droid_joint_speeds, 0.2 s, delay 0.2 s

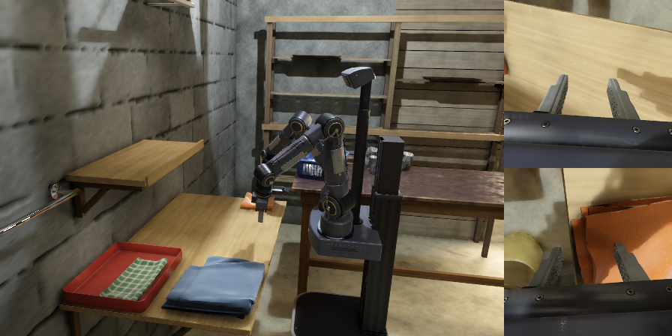R joints -36 45 -68 108 45 60 -53, 425 -245 35, 0 29 -96, -3 96 29, 66. L joints -39 14 -68 111 22 63 -36, 379 275 131, 10 -42 -90, -2 91 -42, 50. Torso joints 417. Base. Camera 172 1816 770, 15 -95 -27, -99 -17 2

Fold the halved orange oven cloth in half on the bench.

[0.06, -0.05, -0.03, 0.13, 0.09, 0.04, -0.20, 0.40, 0.00, 0.00, 0.00, 0.00, 0.00, 0.00, 0.00, 0.54, 0.000, 0.000, 0.000, 0.00]
